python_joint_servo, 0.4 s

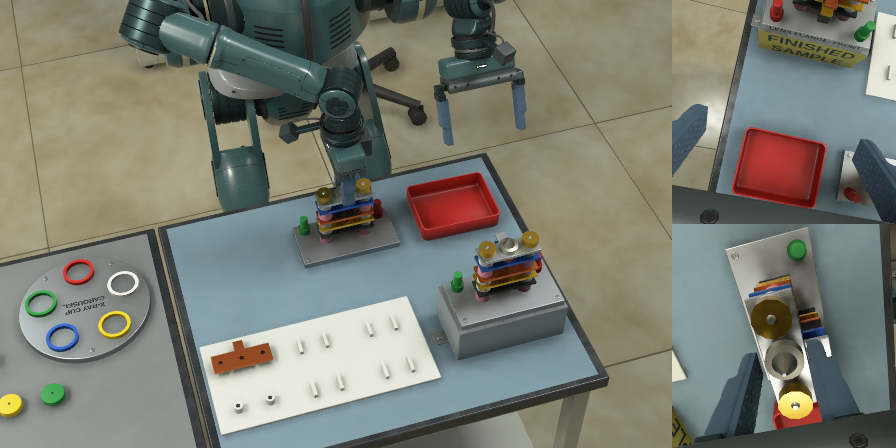R joints 128 10 -121 93 -52 69 -25, 437 -16 125, 1 0 -100, -100 0 -1, 35. L joints 127 50 -101 112 93 -84 61, 480 206 236, 48 0 -88, 0 -100 -1, 110. Torso joints 269. Base. Camera 1688 -330 1454, -66 16 -74, 27 96 -3
right.servo_j([2.235, 0.179, -2.119, 1.623, -0.900, 1.211, -0.436])
right.gripper.move(0.035)
left.servo_j([2.217, 0.880, -1.766, 1.953, 1.627, -1.464, 1.056])
left.gripper.move(0.110)
torso.move(0.269)
base.move(0.000, 0.000, 0.000)

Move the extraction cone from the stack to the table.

right.servo_j([2.248, 0.180, -2.115, 1.617, -0.887, 1.225, -0.444])
right.gripper.move(0.022)
left.servo_j([2.216, 0.881, -1.767, 1.955, 1.625, -1.463, 1.058])
torso.move(0.270)
